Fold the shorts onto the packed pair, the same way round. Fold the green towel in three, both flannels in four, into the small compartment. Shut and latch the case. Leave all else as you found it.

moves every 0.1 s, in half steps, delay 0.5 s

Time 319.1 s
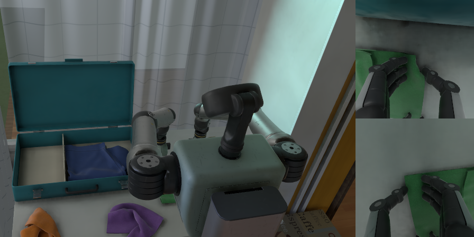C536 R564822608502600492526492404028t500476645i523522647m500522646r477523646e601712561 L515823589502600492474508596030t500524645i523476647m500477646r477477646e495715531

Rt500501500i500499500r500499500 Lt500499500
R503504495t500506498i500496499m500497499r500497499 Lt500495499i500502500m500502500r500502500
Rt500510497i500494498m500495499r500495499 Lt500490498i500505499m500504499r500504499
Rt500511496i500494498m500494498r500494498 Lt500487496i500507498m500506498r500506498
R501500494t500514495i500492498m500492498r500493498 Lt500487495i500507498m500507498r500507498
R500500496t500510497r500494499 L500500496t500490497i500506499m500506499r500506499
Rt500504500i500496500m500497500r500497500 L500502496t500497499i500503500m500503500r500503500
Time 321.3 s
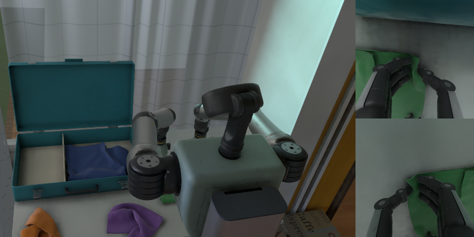C536 R564823608502600491526491404012t500486643i523514646m500516646r477515646e600713561 L515824588502600491474509596014t500515644i523484646m500484646r477483646e496715530

R500504496t500494503 Lt500496500i500501500m500503500r500503500
Rt500499501i500499500m500499500r500499500 Lt500492498i500504499m500505499r500505498
Rt500504499i500497499m500497499r500497499 Lt500489496i500505498m500506498r500506497
R502504496t500505498i500496498m500496499r500496498 Lt500492497i500504499m500505499r500504498
R500502496t500508497i500495498m500495499r500494498 Li500503500r500503500
Rt500508497i500495499m500495499 Lt500498500
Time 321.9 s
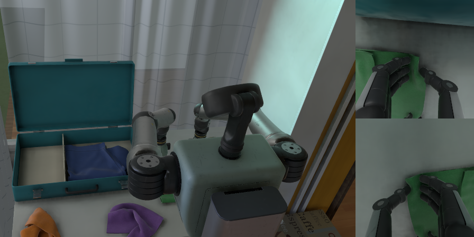C536 R564822608502600491526491404018t500483644i523519647m500518646r477518647e601713561 L515824588502600492474509596020t500519644i523483646m500482646r477482647e496715530

R502502496 L498502495t500500501
R502502496t500504499 Lt500501501m500501500
Rt500500501m500499500r500499500 Li500500501r500499501
Rt500498502i500501501r500500501 Lt500502501i500499501m500500501
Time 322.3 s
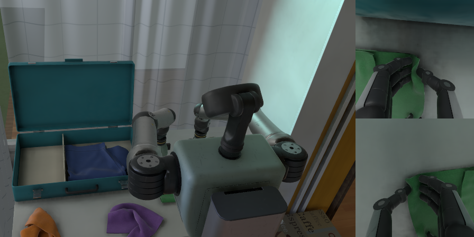C536 R564822608502600492526491404014t500485644i523516646m500516646r477516646e601713561 L515824588503600491474509596007t500511642i523486645m500486645r477487645e496715530

R502504496t500497502m500500501 Lt500503502
Rt500497502r500501501
Rt500497501 Li500499501
hold
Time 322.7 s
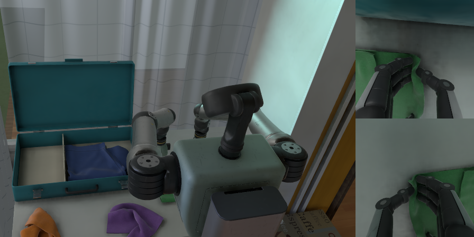C536 R564823608502600491526491404004t500491641i523512645m500513645r477512645e601713561 L515824588503600491474509596006t500511643i523488645m500487645r477488645e496715530

Ri500502501r500501501
Rt500497501m500501500 L500502496t500502501m500499501r500499501
Rt500500502i500499501m500498501r500499501 Lt500499501i500501501m500502501r500502501
R502502496t500501502i500497501m500497501r500497501 Lt500497501i500503501m500504501r500504501
Lt500496501r500505500
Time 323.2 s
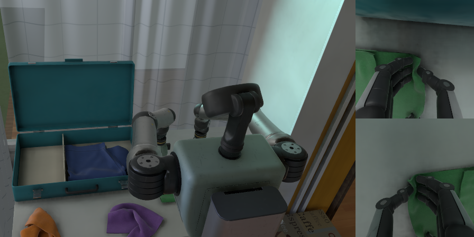C536 R564823608502600491526491404007t500488643i523512645m500513646r477512645e601713561 L515824588503600491474509596008t500513644i523488646m500487646r477488646e496715530

Rt500503501i500496501m500495500r500496501 Lt500495500i500504500m500506500r500506500
Rt500505500i500495500m500494500r500495500 Lt500494499i500505500m500506499r500506499
Rt500505500i500495500r500494500 L499504497t500494499i500505500m500507499r500506499
Rt500506499i500494499m500493499r500494499 Lt500498499i500505500m500502499r500506499
R501504498t500501500i500494500m500497499r500494500 L499504497i500505500r500505500
Rt500501499i500494499r500494499 L499502497i500506500r500505500
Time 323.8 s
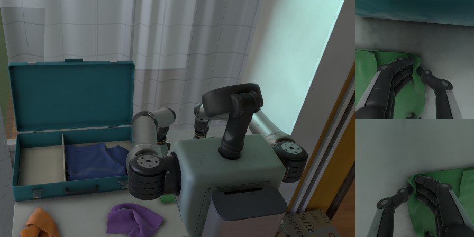C536 R564822608502600491526491404006t500488645i523510647m500512647r477511647e601713561 L515823588503600491474509596006t500512645i523489647m500489647r477491647e495715530

Rt500503498i500499499m500495498r500499499 Li500506500
Rt500514494i500494497m500490496r500494497 Lt500492497i500503498m500505498r500504498
R501502498t500524487i500489494m500485493r500489494 Lt500481491i500508495m500511496r500509495
Rt500530482i500485492m500481491r500485492 Lt500472484i500513492m500516493r500514492
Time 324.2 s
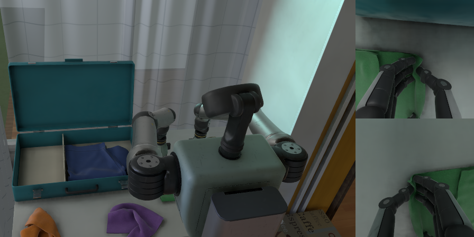C536 R564822608502600491526491404003t500490646i523506647m500511648r477506647e601712561 L515823588503600491474509596004t500512646i523493647m500490648r477495647e496715531

R502502496t500528483i500489494 Lt500471483i500514493m500517492r500514492
R502502496r500490495 L498502495i500511495
R503502495i500498499 Li500506497
Rt500525484
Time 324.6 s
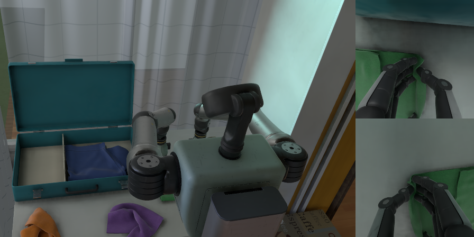C536 R564822608502600491526491404002t500491645i523503646m500511648r477503646e600713561 L515823588503600491474509596004t500512646i523496647m500490647r477498647e496715531

hold
L496504494
R504504497
Lm500518493
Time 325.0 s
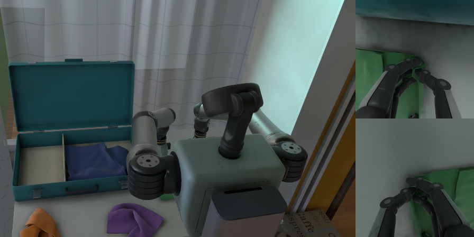C536 R564822608502600491526491404001t500494644i523492640m500512647r477499644e600712561 L516824589503600491474509596002t500509645i523505643m500489647r477501645e496715531

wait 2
R504502497 L496502494
R504500495 L498500495
R503498495 L498498495
R503494495 L499496493
R505490494 L497494492
R505486494 L497490492
R503480488 L500484491
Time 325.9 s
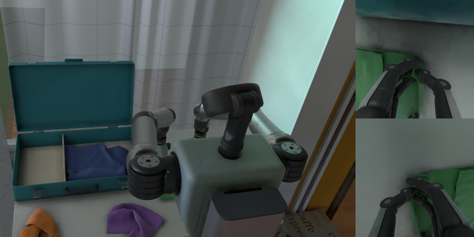C536 R564822608502600491526491404001t500494644i523491640m500513647r477499644e601713561 L516824589503600492474509596002t500509645i523505643m500489647r477501645e495715531

R504474487 L501478489
R506470483 L502474487
R507466481503502499500 L502472486501500503500
R507464477504502500500 L504470482504500502500
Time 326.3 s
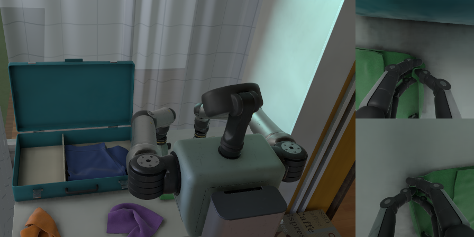C536 R564821607502600491526491404001t500494644i523491640m500513647r477498644e602711561 L516823588503600491474509596002t500508645i523506641m500489647r477501645e495714531

R506462474504500500500 L503470479504498502500
R507462470507500499500 L503470475506498501500
R508464469508500497500 L506470474508500502500
R507468466507500499500 L507472472508500502500
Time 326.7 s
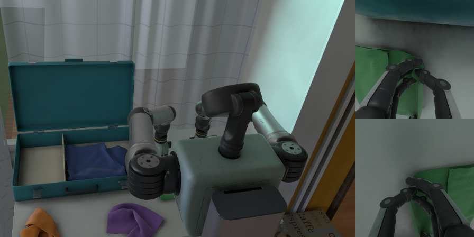C536 R565817605502600491526491404001t500494644i523491640m500513647r477498644e607707562 L516819587502600491474509596002t500508645i523508641m500489647r477501645e491711531

R507472466509500500500 L506476469508500502500
R511480463512500499500 L507484468510500502500
R510484460515500501500 L508488469513500504500
R510488456515500501500 L508492464513500504500
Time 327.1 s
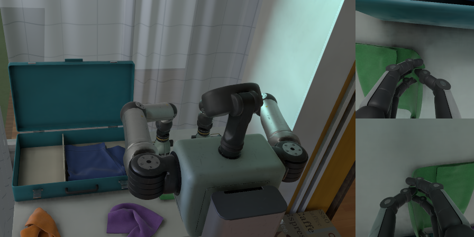C536 R566810601503600495526494404001t500494644i523491640m500513647r477498644e616701563 L517814584501600494473506596002t500508645i523508641m500488647r477501645e483705530

R511490454515500501500 L508494460513500504500
R513492455517500501500 L509494462515500505500
R513496455517500501500 L508496464516498503500
R513502455517498501500 L508502464518498504500r500510495
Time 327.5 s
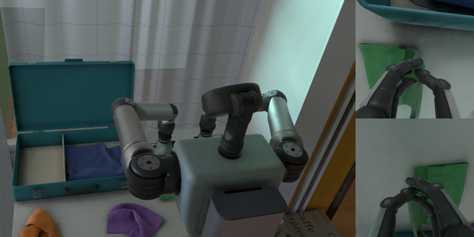C536 R568804593504600503526502403001t500494644i523491640m500513647r477497644e624696563 L519809577499600502474498597002t500508645i523508641m500488647r477502645e475701528

R509508458519498502500e504502500 L507506466517500506500
R511514459518500504500 L507510466517500506500
R511518459520500505500 L507516466520500505500
R511524459521500503500 L508520469520500505500
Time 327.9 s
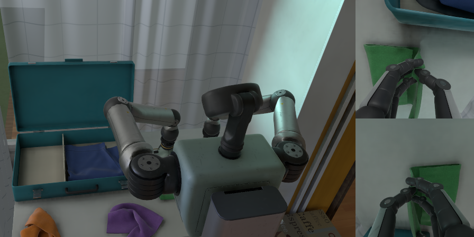C536 R570802584503599515526513404001t500494644i523491640m500513647r477497644e631694562 L521807570496599512474487596002t500508645i523508641m500489647r477502644e469700526

R509526462521498503500 L507518470519500507500
R508528464518498504500 L505520471519498507500
R507528466518500504500 L504522473520500505500
R507528470518500504500e492546498 L504520478518500504500e526520510
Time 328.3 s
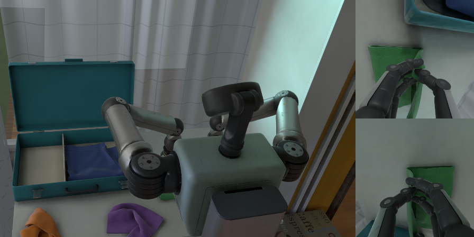C536 R573804575501596528526527407001t500494644i523491640m500513647r477497644e634695561 L523808563493596525475474593002t500508645i523508640m500489647r477502644e468700526

R505526476515500505500e505554494 L503520479513500504500e527520508
R507524481510500502500e508548493 L504518482510500502500
R504520486508500502500e499528497 L504514486508500502500
R502514492e496514498 L501512489
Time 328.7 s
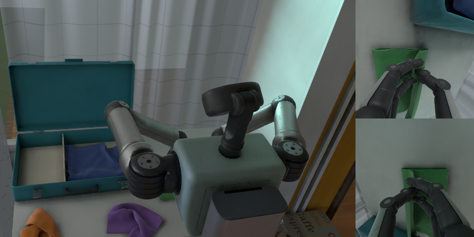C536 R574809568498592540526539412001t500494644i523491640m500513647r477497643e633701561 L524812558489592537476461589002t500508645i523508640m500489647r477502644e471705527

R501510494 L499508493
R500506496502500501500 L499504493502498501500
R500504496 L500502496
R502504496 L500502496502500501500
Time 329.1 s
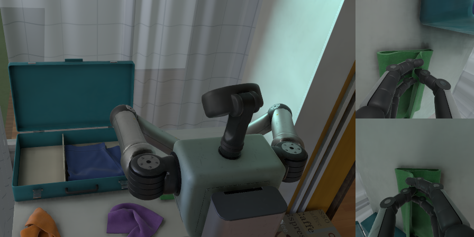C536 R576816563495586551524550417001t500494644i523491640m500513647r477496643e632711560 L525817554487587548478450584002t500508645i523509640m500489647r477502644e476709528

hold
hold
hold
R501498494504500500500 L499500493502500501500
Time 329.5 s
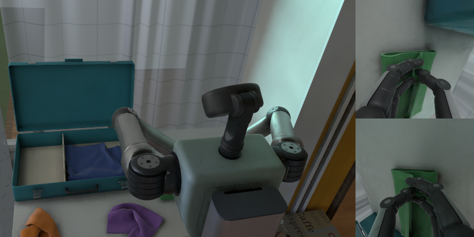C536 R576818562495585553524552418001t500494644i523491640m500513647r477496643e631714560 L525819552486585550478448582002t500508645i523509640m500489647r477502644e478712528

R501496489 L501500489504500500500
R501496485504500502500 L502500486506500501500
R500496487505500503500m500479492 L502500487t500475484i500501500
Rt500518489i500504502m500483494r500499498 L502500490t500481489i500496502m500514495r500504497
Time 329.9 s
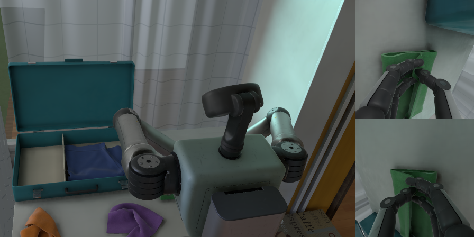C536 R576819562494585553524553419001t500494644i523491640m500513647r477496643e631715560 L526820552486585551478447582002t500508645i523509640m500489647r477502644e478712528

R501496494t500507496i500511505m500489497r500505501 L501498494502500501500t500492496i500489505m500508498r500496500
Rt500495500i500518506m500497499r500513503 Lt500504500i500481506m500501500r500487502
R500496496t500497501i500514506m500494499r500510504 L500498496t500502500i500485505m500504499r500490502
Rt500493500i500514503m500497498r500513503 L500496496t500505500i500484503m500501499r500488502
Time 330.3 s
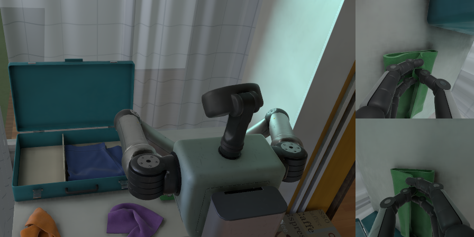C536 R577819560494583555524555420001t500494644i523491640m500513647r477496643e631716560 L526820550485583553479445581002t500508645i523509640m500489647r477502644e479714528

R498496495t500496500i500505501m500496498r500505501 L501496494t500502500i500494501m500502499r500495501
Rt500492500i500505500m500501498r500505500 Lt500506500i500495500m500498499r500495500
R498498495t500496500i500501500m500500499r500501500 L502498496t500504500i500499500r500499500
R501498494t500495500i500504500m500505500r500504500 L502498496t500506500i500496500m500495500r500496500
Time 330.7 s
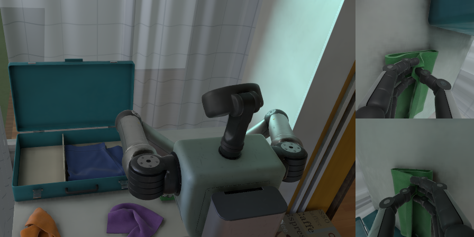C536 R577818559494582556524556421003t500492644i523503645m500512648r477503645e630717560 L526820550485583554479444580004t500510645i523497645m500488647r477496645e480714528

Rt500499500i500502500m500504501r500502500 L500498496t500501500i500498500m500497500r500498500
R500496496t500496500i500506500m500507501r500505500 L500496496t500503500i500495500m500495500r500495500
R500496496t500494500i500508500m500508501r500508500 L500496496t500506500i500493500m500493500r500493500
Rt500493500i500508500m500508500r500508500 L500498496m500493500r500493500
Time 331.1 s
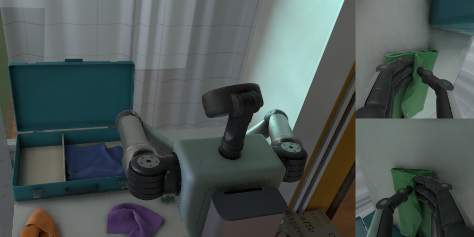C536 R577818559493582556524556421007t500486645i523511647m500510646r477511647e630717560 L526820549485583554479444580008t500514645i523487647m500489646r477488647e480715528

hold
hold
R498496495 L500498496
R500494487498500499500t500496500i500504500m500504500r500504500 L502494487498500499500t500504500i500495500m500496500r500496500
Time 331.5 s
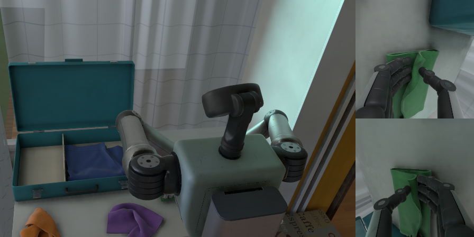C536 R577818558493582556524556421015t500482645i523515647m500515647r477515647e630718560 L527819549485583554479444580016t500518645i523484647m500484646r477484647e481715528

R504490478495500497500t500493500i500507500m500507500r500507500 L506490478495500497500t500508500i500492500m500493500r500493500
R506484469492500498500t500492500i500508500m500508500r500508500 L507484470492498498500t500508500i500491500m500492500r500492500
R507478466490500498500t500499500i500501500m500501500r500501500e483478507 L509478467490500498500t500501500i500499500m500499500r500499500
R507472472487502496500t500498500i500501500m500502500r500502500e476454513 L507474470483506499500t500502500i500499500m500499500r500499500
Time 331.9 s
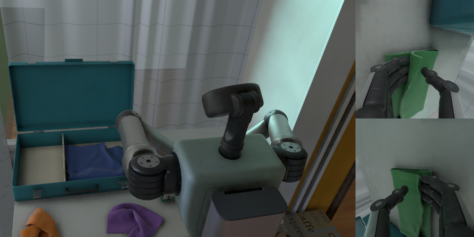C536 R577818558494582556524556421027t500477645i523522647m500522646r477522647e630718560 L527819549485583554479444580027t500523645i523479647m500478646r477478647e481715528

R504468478483504494500t500496500i500504500m500504500r500504500e482438516 L502468477479512499500t500504500i500497500m500496500r500496500
R503464484481504493500t500492500i500508500m500508500r500508500e493432510 L502464481474514499500t500508500i500492500m500492500r500492500
R503462488481504493500t500490500i500510500m500510500r500510500e500428509 L501462485474516499500t500510500i500490500m500490500r500490500
R504462491482504496500m500507500r500507500e514438502 L501462489476516500500
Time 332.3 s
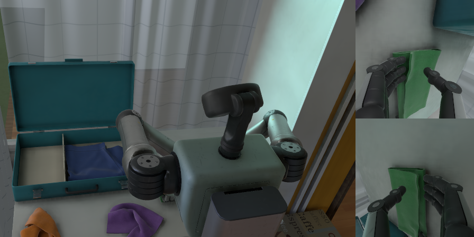C536 R578816553494585552524552418040t500471645i523528647m500528646r477528647e629718560 L528817544486585550478448582040t500529645i523472647m500472646r477472647e481714528

R506462492482506496500 L499462493476516500500
R507462494485510495500 L497464496480520499500e469464490
R506464496489510495500 L496468500485524499500
R504468495490512498500 L495470502485524499500
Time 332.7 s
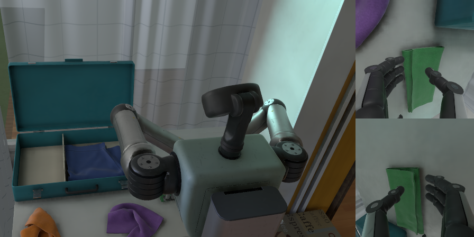C536 R580809549499591542524541412048t500467645i523532647m500532646r477532647e625706562 L529811539490593536485463592048t500533645i523468647m500468646r477468647e476708528

R504470497490512498500e509462495 L494472504485524499500
R504470497493510497500e497456496 L495474506487522500500
R504472497493510497500e500462496 L495476506488520501500
R503480499494508499500e507476494 L496482505491516500500
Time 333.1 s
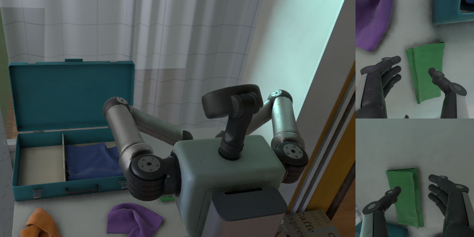C536 R581801548504595531520529407059t500461645i523538647m500538646r477537647e628695562 L528803538494597522498478597059t500539645i523462647m500462646r477462647e469700526

R502486501496506500500 L496486505494512499500
R503492499
hold
hold
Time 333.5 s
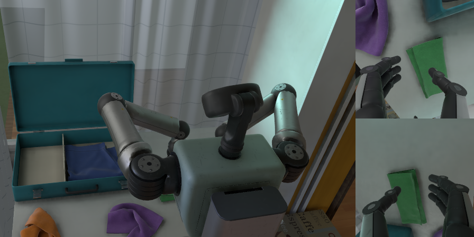C536 R582795547508597524513523404059t500461645i523538647m500538646r477538647e629687561 L527798539497599512515489598060t500539645i523462647m500462646r477462647e465694524

hold
hold
B504501500
B514503501
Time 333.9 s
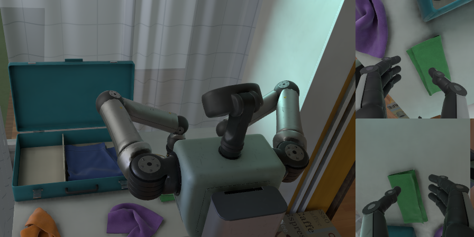C536 R583792547509597521510520402059t500461645i523538647m500538646r477538647e631683561 L527795540498600508522492597060t500539645i523462647m500462646r477462647e463692523

B526506501
R496502505 B535509501
B537509501
L497500501500500500500 B534508501
B524506501
B510503501
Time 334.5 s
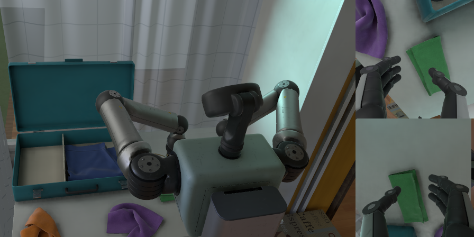C536 R582792549508597521510520403059t500461645i523538647m500538646r477538647e629683563 L526795541497600509522492597060t500539645i523462647m500462646r477462647e462692525

hold
hold
hold
hold
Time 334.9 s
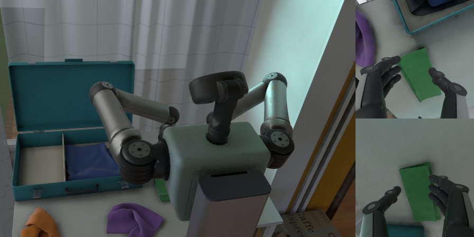C536 R573793564509598520510519402059t500461645i523538647m500538646r477538647e622683576 L517796556498600508522493597060t500539645i523462647m500462646r477462647e455692539

L496502505
hold
hold
hold
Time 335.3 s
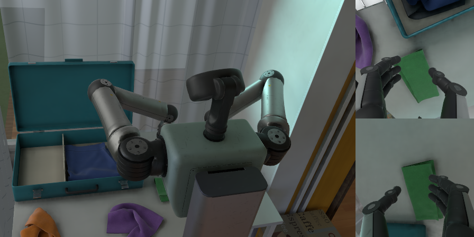C536 R572792565509597521510520403059t500461645i523538647m500538646r477538647e620683579 L516795557497600508522492597060t500539645i523462647m500462646r477462647e453692541

hold
R503498499 L504500497500506500500t500502500i500498500m500498500r500498500
R504498502 L505502498498512499500t500505500i500495500m500495500r500495500
R506496501499500497500 L509506495497518501500
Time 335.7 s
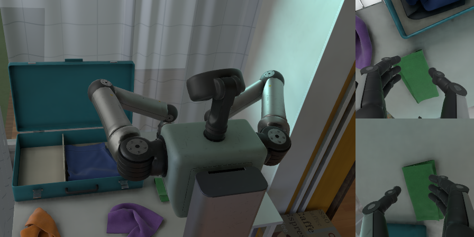C536 R572793566509597521510520403059t500461645i523538647m500538646r477538647e620683579 L516796558497600508522493597060t500539645i523462647m500462646r477462647e453692541

R509496500 L514506494497524501500
R509494500 L514506494496526500500
R511494501499502497500 L514508494496526500500
R509496500 L513510495498526499500
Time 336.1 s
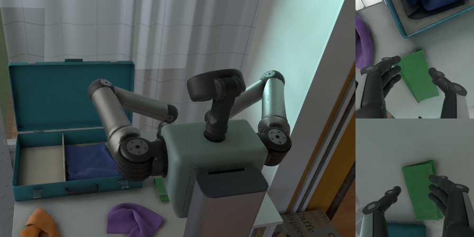C536 R573792565508597521511520403059t500461645i523538647m500538646r477538647e620683579 L517795557498600508523492597060t500540645i523462647m500462646r477462647e453692541

R508496502499500497500 L512510494498526499500
R509494500 L512510494496526500500
R511494501498502499500 L513510495496526500500
R511494501498502499500 L511510496498526499500
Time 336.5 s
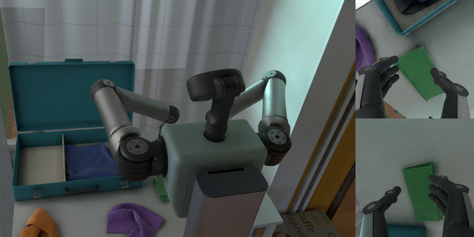C536 R574792566510597520511519402059t500461645i523538647m500538646r477538647e622683578 L519797557498600506539495592068t500544645i523458647m500458646r477458647e456693542

R509494500499500497500 L511512496498526499500
R509494500499500497500 L509512495497526501500
R508494502499500497500 L509512495497526501500
R508494502499500497500 L511512496498526499500
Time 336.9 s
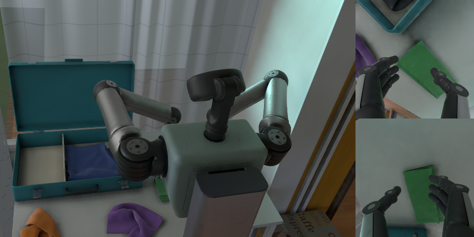C536 R576791567511597519511518402059t500461645i523538647m500538646r477538647e624682578 L522799556499600503556498583069t500544645i523457647m500458646r477458647e458694543

R509494500 L511512496500526500500
R511492501498500499500 L509514495500528500500
R511492501496500498500 L509514495499528502500
R509492500 L509516495499526502500
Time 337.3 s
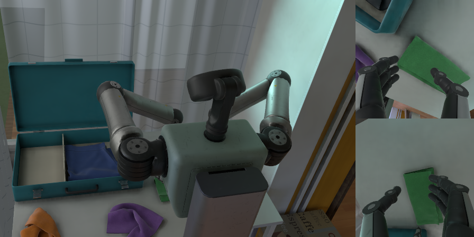C536 R579790567513598518510517402059t500461645i523538647m500538646r477538647e626681577 L524802555500600501571500570069t500544645i523457647m500458646r477458647e461695544

R509492500499502497500 L508518497502526501500
R509494500 L504522497502524501500e514506507
R508494502499500497500 L502526496500524500500e516506508
R506494501 L503532499500518500500
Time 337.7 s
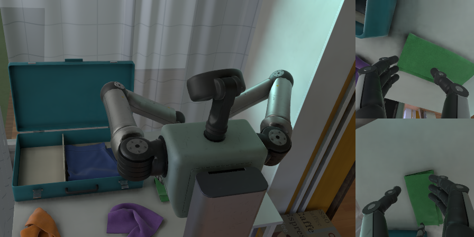C536 R581789568514598517510516402059t500461645i523538647m500538646r477538647e629680576 L526805555499600500582501557069t500544645i523457647m500458646r477458647e464696545

R506496501 L501536498500512500500
R505496498 L501532498500506500500
L498524499500504500500
L499512497
